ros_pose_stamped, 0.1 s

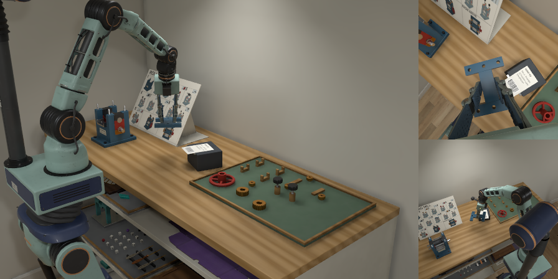R 535 167 200, 12 19 -97, 82 -58 -1, 36. Base. Camera -523 -1396 830, 59 72 -36, 77 -63 -1
pose: {position: {x: 0.5352, y: 0.1671, z: 0.2005}, orientation: {x: -0.883, y: -0.455, z: -0.100, w: 0.058}}
gripper: {position: 0.0355}
base: {forward: 0.0000, left: 0.0000, turn_left: 0.000}

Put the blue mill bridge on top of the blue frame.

pose: {position: {x: 0.5283, y: 0.2297, z: 0.2085}, orientation: {x: -0.859, y: -0.496, z: -0.103, w: 0.070}}
gripper: {position: 0.0248}
base: {forward: 0.0000, left: -0.0002, turn_left: 0.000}
